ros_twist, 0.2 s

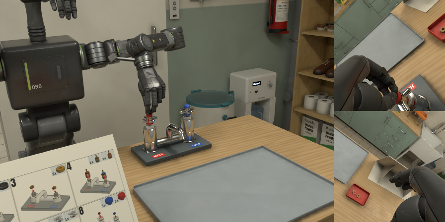R 435 39 1341, 0 0 -100, 100 0 0, 96, tips 15 -12 123, 21 106 124, 4 106 125, -13 107 122, -28 104 102. L 467 257 1017, 0 -1 -100, -100 8 0, 0, tips 16 -44 122, 23 -54 124, 6 -53 123, -10 -40 63, -21 -39 57. Camera 1453 -177 1402, -84 43 -34, 46 88 -4

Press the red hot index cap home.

right_twist: {linear: {x: -0.007, y: -0.001, z: 0.002}, angular: {x: 0.00, y: 0.00, z: 0.00}}
right_gripper: {position: 0.096}
right_thumb: {thumb_x: 0.000, thumb_y: 0.000, thumb_z: 0.000}
right_index: {index_x: 0.000, index_y: 0.000, index_z: 0.000}
right_middle: {middle_x: 0.000, middle_y: 0.000, middle_z: 0.000}
right_ring: {ring_x: 0.000, ring_y: 0.000, ring_z: 0.000}
right_little: {little_x: 0.000, little_y: 0.000, little_z: 0.000}
left_twist: {linear: {x: -0.005, y: -0.001, z: -0.020}, angular: {x: 0.00, y: 0.00, z: 0.00}}
left_gripper: {position: 0.000}
left_thumb: {thumb_x: 0.000, thumb_y: 0.000, thumb_z: 0.000}
left_index: {index_x: 0.000, index_y: 0.000, index_z: 0.000}
left_middle: {middle_x: 0.000, middle_y: 0.000, middle_z: 0.000}
left_ring: {ring_x: 0.000, ring_y: 0.000, ring_z: -0.009}
left_little: {little_x: -0.002, little_y: -0.001, little_z: -0.005}
